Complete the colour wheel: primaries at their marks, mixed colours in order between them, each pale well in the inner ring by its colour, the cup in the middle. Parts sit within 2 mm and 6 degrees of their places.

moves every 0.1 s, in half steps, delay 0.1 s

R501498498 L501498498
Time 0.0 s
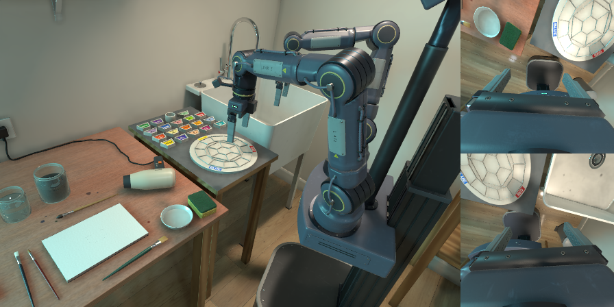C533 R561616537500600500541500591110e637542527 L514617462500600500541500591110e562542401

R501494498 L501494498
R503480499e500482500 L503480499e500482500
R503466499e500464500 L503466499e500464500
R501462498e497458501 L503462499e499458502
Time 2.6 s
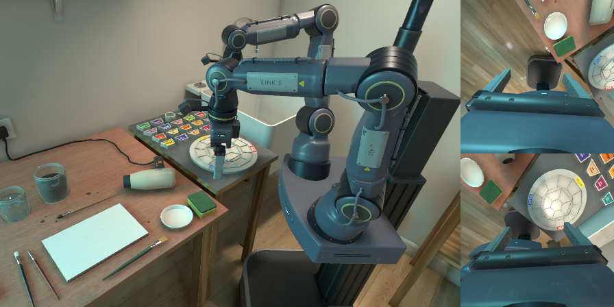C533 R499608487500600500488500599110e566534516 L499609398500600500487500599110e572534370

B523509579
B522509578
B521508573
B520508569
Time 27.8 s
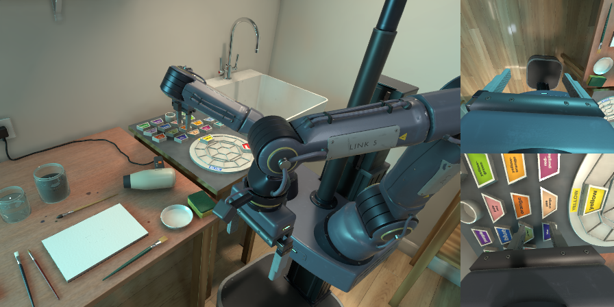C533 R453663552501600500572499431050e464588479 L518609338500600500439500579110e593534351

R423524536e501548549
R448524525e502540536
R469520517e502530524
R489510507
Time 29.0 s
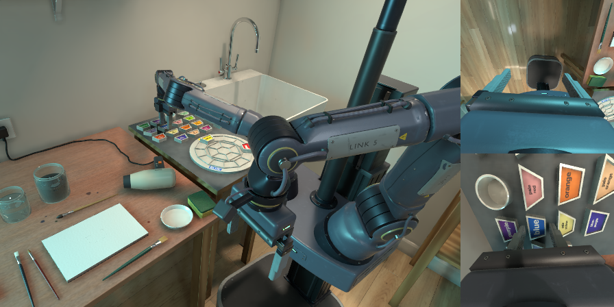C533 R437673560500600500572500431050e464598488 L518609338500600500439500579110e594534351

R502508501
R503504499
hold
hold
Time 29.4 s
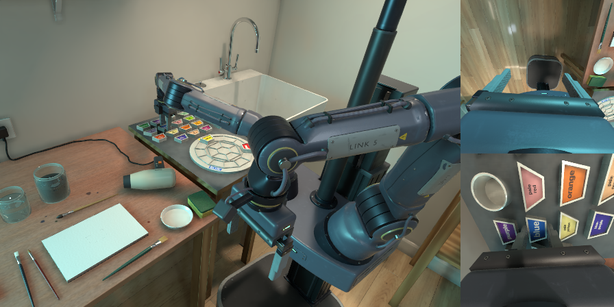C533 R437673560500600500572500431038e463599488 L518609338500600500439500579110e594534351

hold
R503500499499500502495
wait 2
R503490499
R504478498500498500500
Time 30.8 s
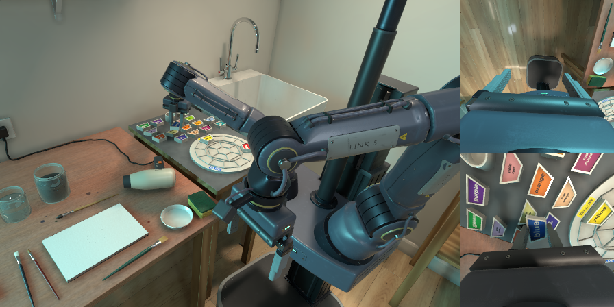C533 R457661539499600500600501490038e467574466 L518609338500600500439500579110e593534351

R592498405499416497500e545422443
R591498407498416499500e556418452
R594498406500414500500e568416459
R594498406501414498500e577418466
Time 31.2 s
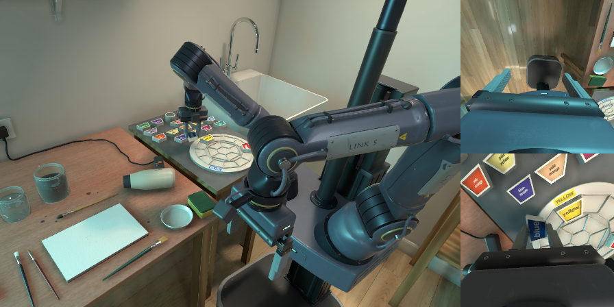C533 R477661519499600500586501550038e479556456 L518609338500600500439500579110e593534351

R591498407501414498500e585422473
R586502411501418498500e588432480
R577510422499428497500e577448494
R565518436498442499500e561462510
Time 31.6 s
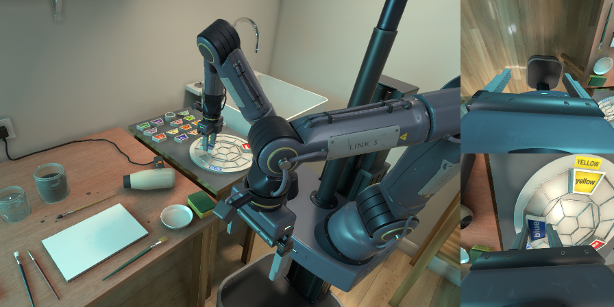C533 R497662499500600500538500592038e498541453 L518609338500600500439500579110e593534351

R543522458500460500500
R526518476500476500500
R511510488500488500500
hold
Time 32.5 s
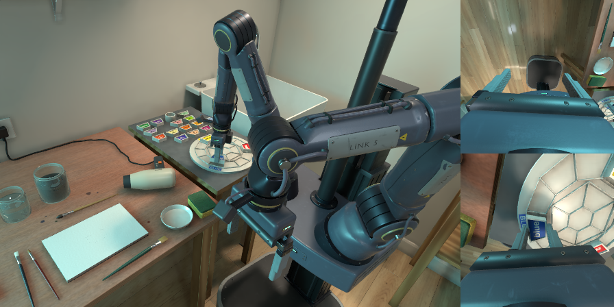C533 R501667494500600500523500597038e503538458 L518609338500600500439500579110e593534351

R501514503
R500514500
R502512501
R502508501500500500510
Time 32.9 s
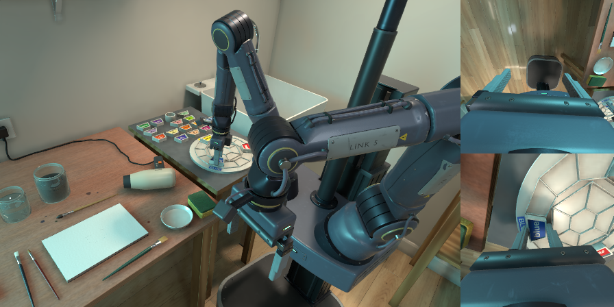C533 R501670494500600500524500597038e502539463 L518609338500600500439500579110e593534351

R502504501500500500506
hold
hold
hold
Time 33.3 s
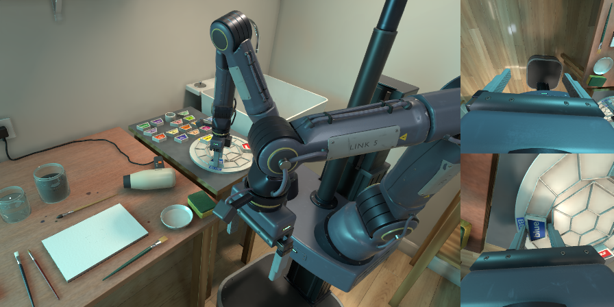C533 R501670494500600500524500597044e501539464 L518609338500600500439500579110e593534351

hold
R503488499
R502478501500500500506
R491470508500496500500
R476466518500488500500
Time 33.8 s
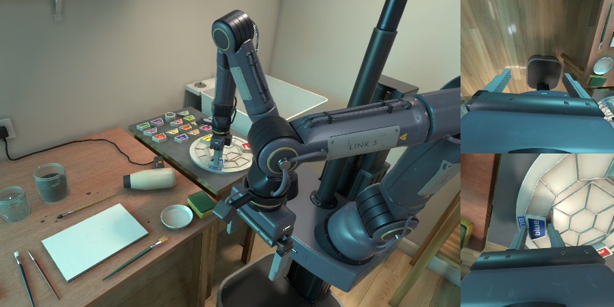C533 R501667495500600500523500597044e503538459 L518609338500600500439500579110e593534351

R454474531500476500500
R432486546500466500500
R409494561499458502500e460522532
R394498570499452502500e447534536
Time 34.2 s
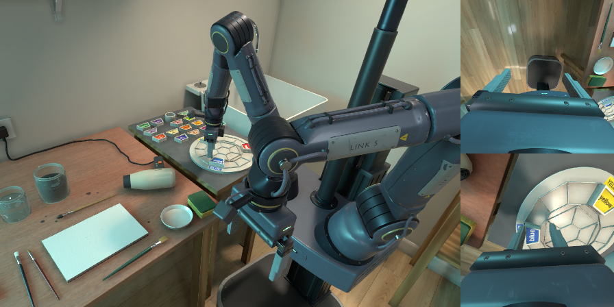C533 R489663502501600500504500600050e498541459 L518609338500600500439500579110e593534351

R390500575499448502500e440542535
R391500573501448503500e439548534
R388498574501448503500
R390498570500448500500
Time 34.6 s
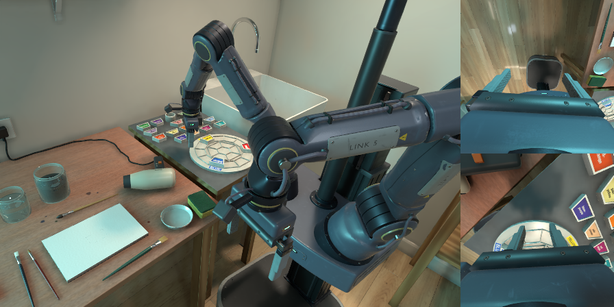C533 R461663520500600500461500592050e485551467 L518609338500600500439500579110e593534351

R395500569502450501500
R401502567501452503500e453564542
R420512553501462503500
R444524537501472503500
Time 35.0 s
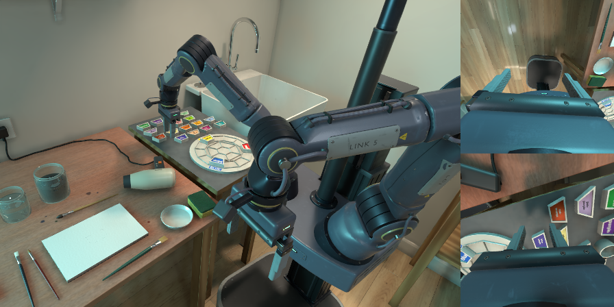C533 R442663532501600500435501576050e475565476 L518609338500600500439500579110e594534351

R466526522501484503500
R485520510499494502500
R496510502
R502502501
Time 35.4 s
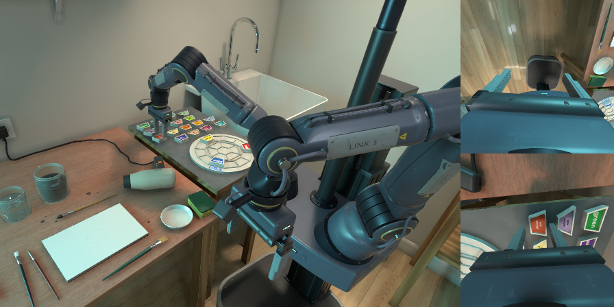C533 R435669536500600499427501569050e472570479 L518609338500600500439500579110e594534351

R503498499502500501500
R503498499
hold
hold
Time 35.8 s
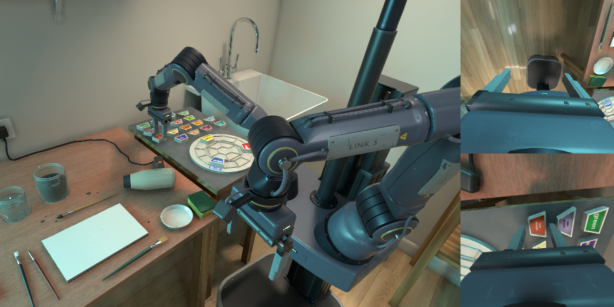C533 R435669536500600500427500569050e472570479 L518609338500600500439500579110e594534351

R502506501
R502516501
R502520501
R503516499502500501484
R503510499
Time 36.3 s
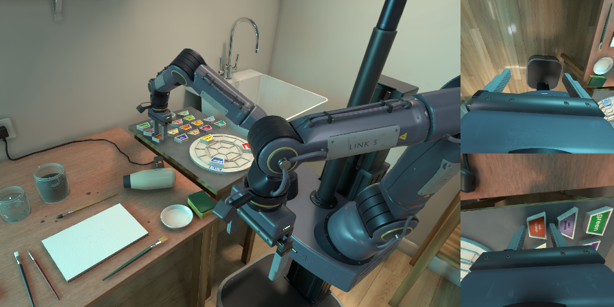C533 R435672536500600500427500569050e471572480 L518609338500600500439500579110e593534351

R501504498
hold
hold
hold
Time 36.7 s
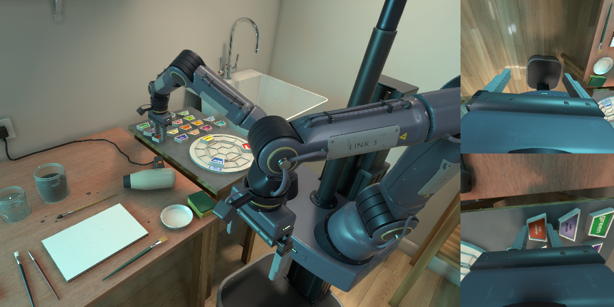C533 R435674536500600500427500569038e470573480 L518609338500600500439500579110e593534351

hold
R503498499500500500495
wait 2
R503488499
R503476499
R504460500499502502500
R512452500499506502500
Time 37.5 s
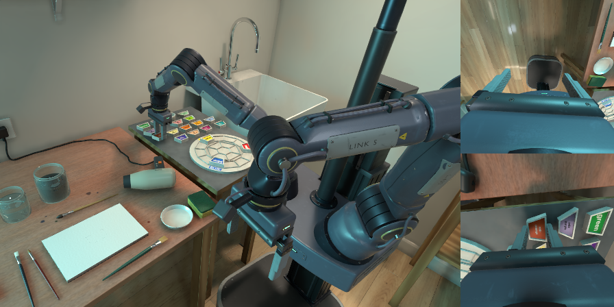C533 R436669536499600500428499569038e472570479 L518609338500600500439500579110e594534351

R532450500500514500500e517468487
R556456500500526500500
R584472498500542500500
R608488501498554499500
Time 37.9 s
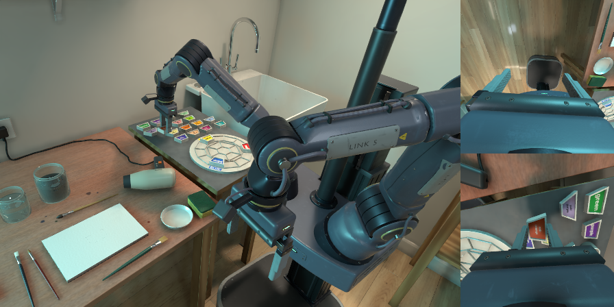C533 R447661536499600500443499582038e478561476 L518609338500600500439500579110e593534351

R625496501498562499500
R630498499500564500500e533466496
R633498498500566500500e529470498
R634498499499568497500e529474505
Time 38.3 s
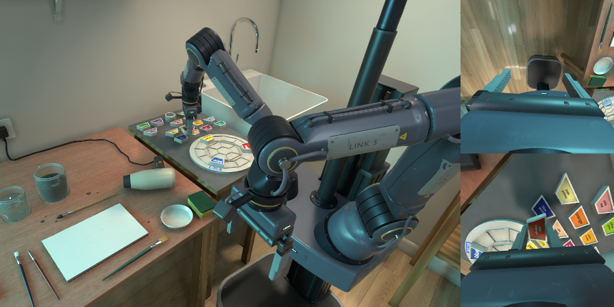C533 R474661536499600500486500599038e485553476 L518609338500600500439500579110e593534351

R636498500499568497500e530478513
R632498500500566500500e527484518
R633498501500566500500e523488525
R627498500498562499500e517496531
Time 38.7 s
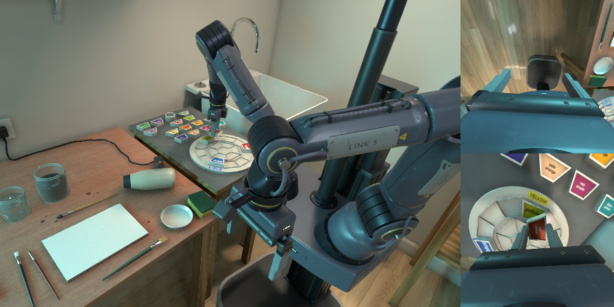C533 R502661537499600500536500593038e491549480 L518609338500600500439500579110e593534351

R616502500498556499500e513504533
R595506500500548500500e508510535
R566512501500534500500
R539514500501518498500
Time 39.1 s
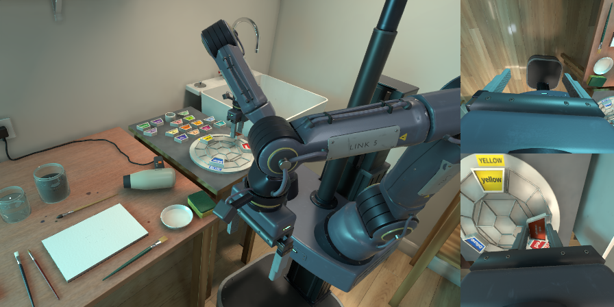C533 R522662537499600500566501575038e493551488 L518609338500600500439500579110e593534351

R519510499501508498500
R507502500
hold
hold
hold
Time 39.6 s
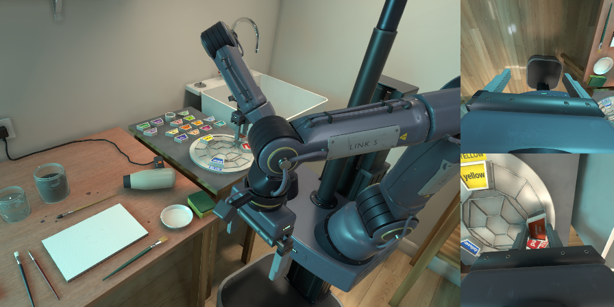C533 R524664537500600500569500572038e493552490 L518609338500600500439500579110e593534351

hold
hold
R500500500
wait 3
R503508499
R503518499498500499500
R503522499
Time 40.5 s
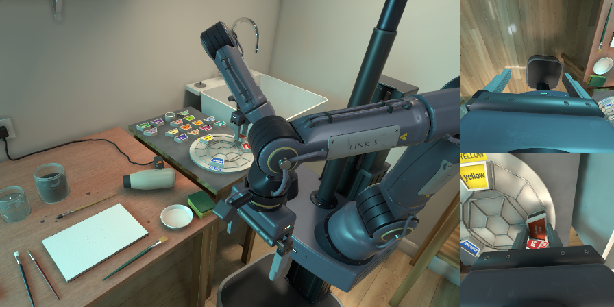C533 R524666537500600500569500572038e492553491 L518609338500600500439500579110e593534351

R503522499
R503516499
R503512499500500500510
R501506498502500501506
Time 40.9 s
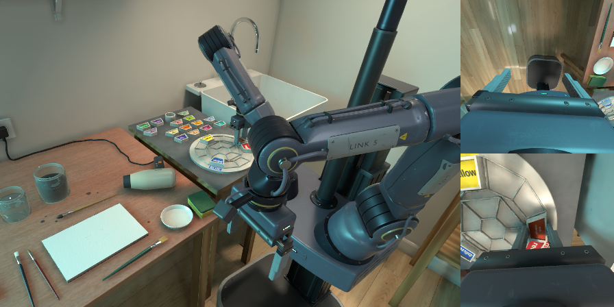C533 R524670537500600499569500572038e490556494 L518609338500600500439500579110e593534351

hold
hold
R502498501
hold
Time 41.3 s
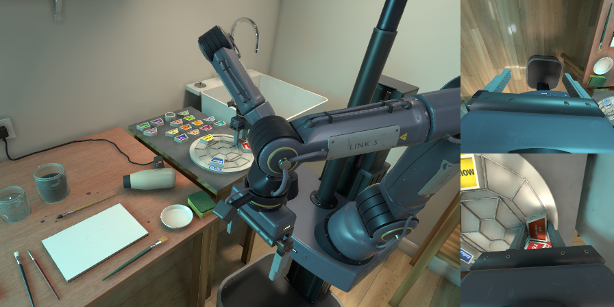C533 R524670537500600500569500572044e491556494 L518609338500600500439500579110e593534351

hold
hold
R503488499
R500478500500502500506
R489468503500508500500
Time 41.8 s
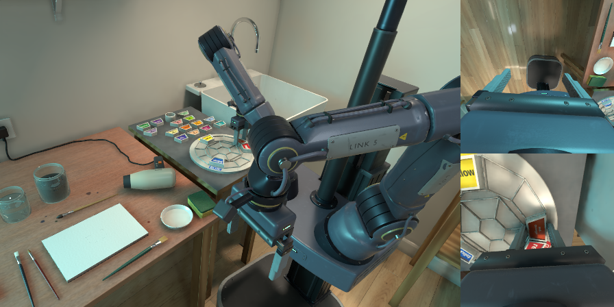C533 R524668537500600500569500572044e491554492 L518609338500600500439500579110e593534351

R475466511500518500500
R450474522499536502500e469512473
R426486531500554500500
R404494541500568500500
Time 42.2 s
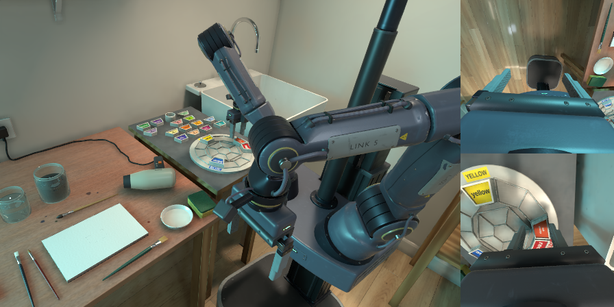C533 R516663540500600500582500557050e486556486 L518609338500600500439500579110e593534351

R387498548499582502500
R383500550499586502500e436572486
R381500549500586500500
R380500551500588500500
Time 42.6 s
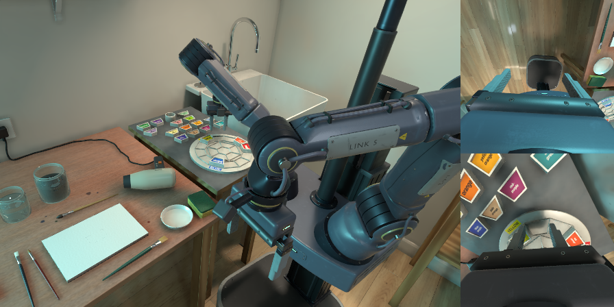C533 R492662550500600500600500501050e472571483 L518609338500600500439500579110e593534351

R386502549501586503500
R397514546501578503500e474568517
R416526537501564503500e479566520
R443526527501546503500
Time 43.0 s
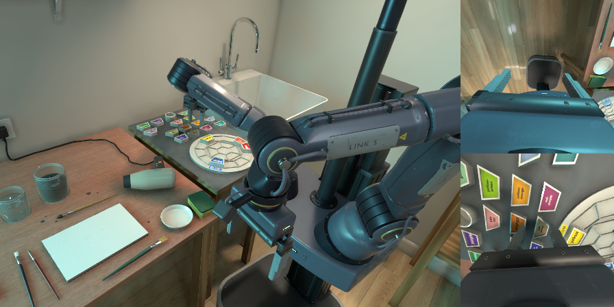C533 R468665560501600500584499445050e466585485 L518609338500600500439500579110e593534351

R467520518501528503500
R486512508502514501500
R498504503
hold
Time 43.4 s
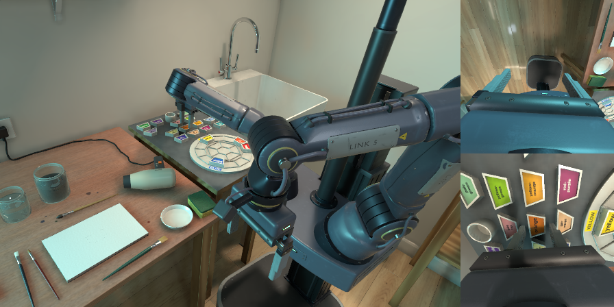C533 R461669562500600500572500431050e466590487 L518609338500600500439500579110e593534351

hold
hold
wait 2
R503496499
hold
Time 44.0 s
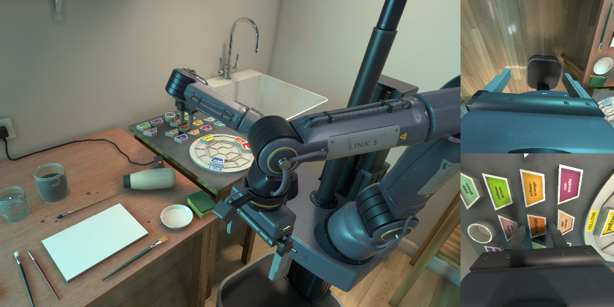C533 R461669563500600500572500431050e466589487 L518609338500600500439500579110e593534351

hold
hold
R503510499
R504520498
R503522499
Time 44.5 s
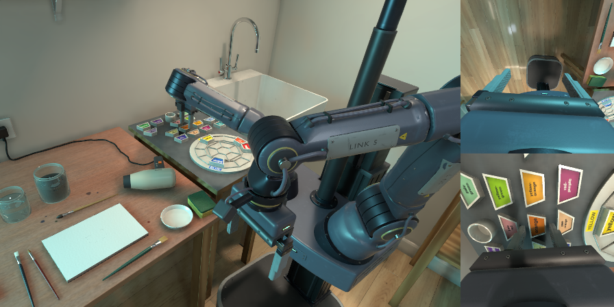C533 R461670562500600500572500431050e465590487 L518609338500600500439500579110e593534351

R502518501499500502484
R503510499
R503504499
R503500499
